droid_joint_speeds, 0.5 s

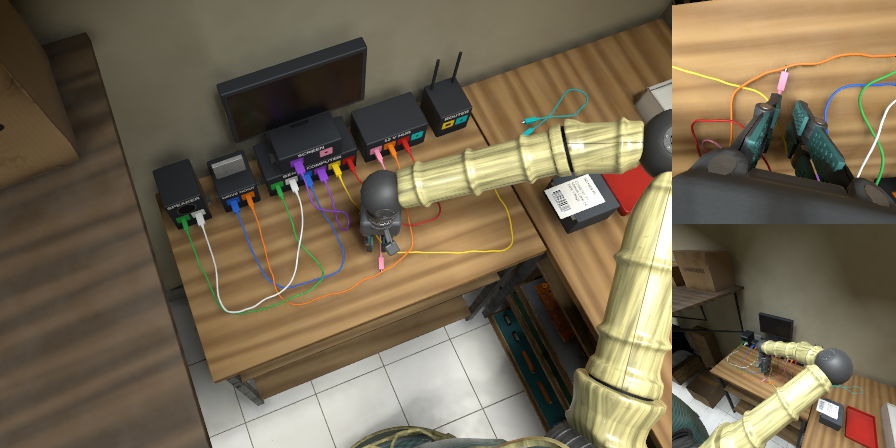R joints 123 37 51 120 -74 -63 -88, 626 -113 77, 0 0 -100, 37 93 0, 19. Torso joints 534. Camera 206 136 1320, 36 -13 -92, -36 -93 -1

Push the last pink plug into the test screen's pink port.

[-0.03, -0.01, -0.03, 0.05, -0.07, 0.05, 0.04, 0.83, -0.001]
